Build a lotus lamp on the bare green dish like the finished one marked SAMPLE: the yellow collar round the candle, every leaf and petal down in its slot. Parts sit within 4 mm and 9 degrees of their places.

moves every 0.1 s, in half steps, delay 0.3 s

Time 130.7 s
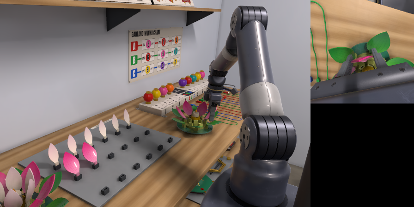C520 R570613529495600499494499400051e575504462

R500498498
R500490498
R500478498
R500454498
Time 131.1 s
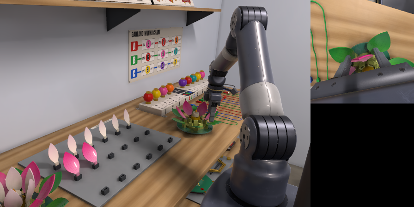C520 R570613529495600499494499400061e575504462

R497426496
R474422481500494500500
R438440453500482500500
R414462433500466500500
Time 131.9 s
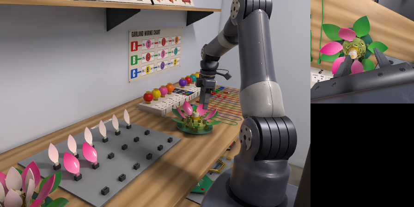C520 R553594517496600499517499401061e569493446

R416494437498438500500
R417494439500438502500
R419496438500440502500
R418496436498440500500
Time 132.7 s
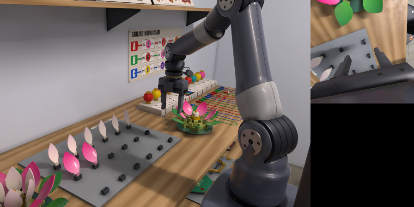C520 R516592490500600496589499454064e557488432

R417502439498440500500
R419502438498440500500
R419504440500440502500
R419504440500440502500
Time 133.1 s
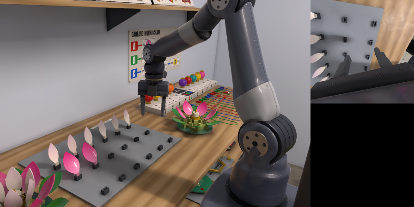C520 R498592476501600496600499499064e549489428

R419504440498440500500
R419508440498440500500
R419510440500440502500
R419512438500444502500
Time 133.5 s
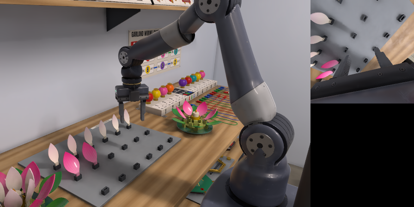C520 R480593463503600497590499543064e540492425

R417514439498448502500
R419520442498458500500
R434524452498472500500
R455524466500486502500
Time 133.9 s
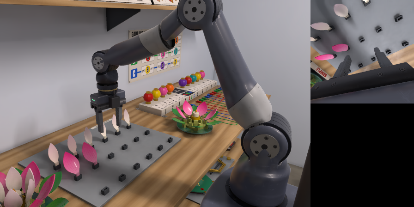C520 R462596450504600498564499577064e528498421

R476522482
R493516493
R500506500498500500500
hold
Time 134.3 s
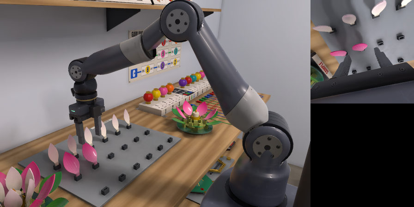C520 R451601442504600499553499585064e520503419

hold
hold
hold
hold
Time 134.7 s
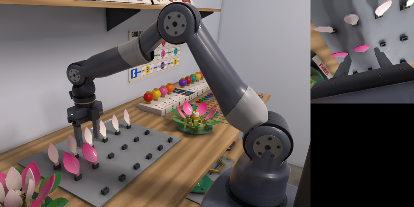C520 R450602442504600498553499585064e519504420

R504498501
hold
R504498501
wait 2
R504508497
R503518495
R504536497
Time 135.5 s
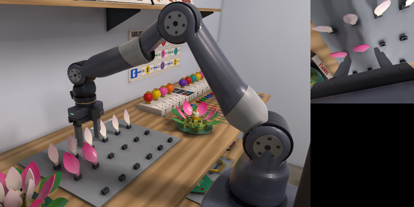C520 R451602442504600498553499585064e519504420

R504550499
R502554502
R502548502
R502534500
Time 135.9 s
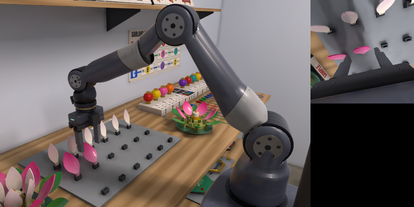C520 R451610441504600498553499585064e517506420

R502520500500500502482
R502508500
hold
hold
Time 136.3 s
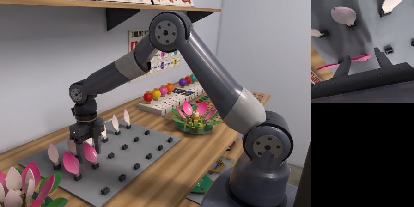C520 R451618442504600498553499585058e514510421

hold
R502494500
R502488500
R502476502
R505468503
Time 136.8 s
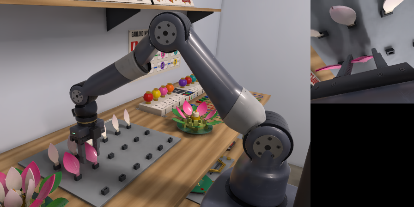C520 R451618442503600498553500585051e514510421

R517462513500498500500
R535460524500492500500
R557460544500482500500
R577466560500470500500
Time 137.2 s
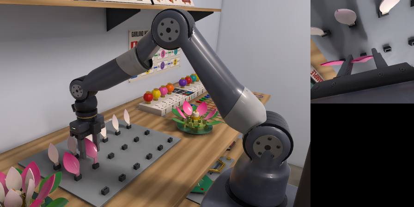C520 R452612443503600499552499585051e517506421

R589472570500460500500
R594476573500452500500
R596480575500450500500
R597484577500450502500
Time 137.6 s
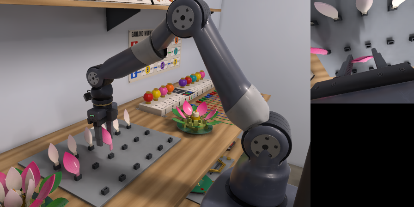C520 R467605455503600499533500594051e528499425

R599486578500448502500
R599488577500448500500
R599490577502448500500
R597492577502448500500
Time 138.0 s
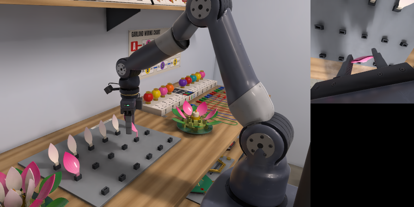C520 R488601471502600500495500600051e541493429

R597494577500448500500
R596498575500448500500
R597502577500448500500
R597504579500448500500
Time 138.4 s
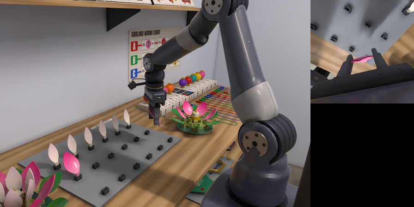C520 R509600488502600501458500591051e551491435

R595506577500450500500
R591512572500456500500
R577520560502468500500
R561524549502482500500
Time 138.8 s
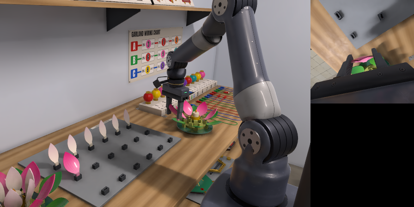C520 R530601505501600501427500568051e558493442

R536524530502492500500
R514524511
R502514502
R500504500500500500500
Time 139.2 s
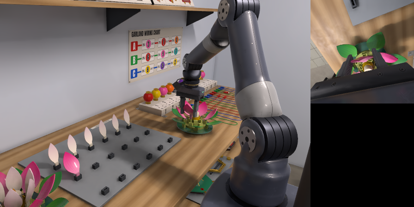C520 R544606516501600501417500555051e563496450

hold
hold
hold
hold
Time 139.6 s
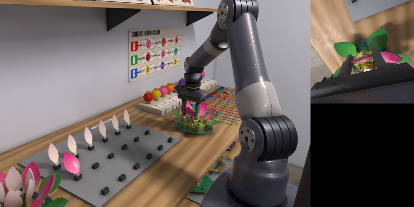C520 R544608516501600501417500555051e563497451

R500500498
hold
hold
R500498498
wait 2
R500502498
R497506496500498502500
R495508497
R497510496500500502500
R499510496
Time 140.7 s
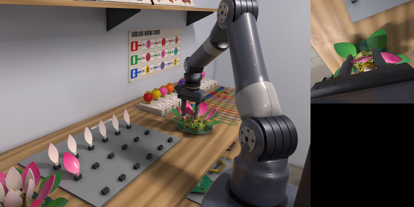C520 R543608516501600501416500555051e562497451

R500510498
R500510500
R500510500
R502510500
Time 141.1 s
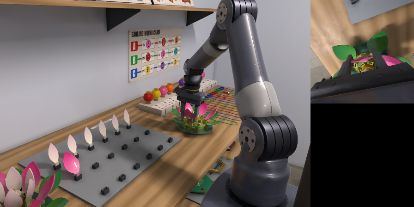C520 R543610515500600502416499554051e562498452

R502510498
R502510498
hold
hold
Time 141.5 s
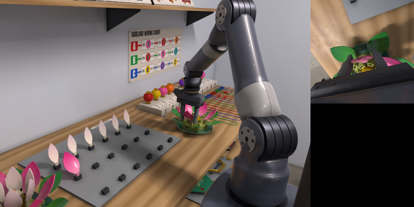C520 R543613516499600502416499554051e562499454

hold
R500498500500500500510
hold
hold
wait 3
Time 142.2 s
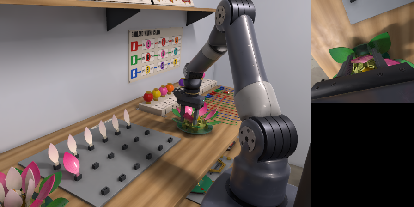C520 R543614515499600502416499554051e562499454

hold
R502500498
R502492498
R500478500
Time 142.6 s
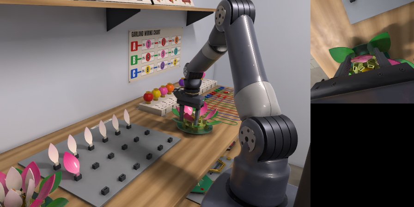C520 R543614516499600502416499554061e562499454

R495456495
R485432487500502500500
R463424466500510500500
R436436441500520500500
R416450423500532498500
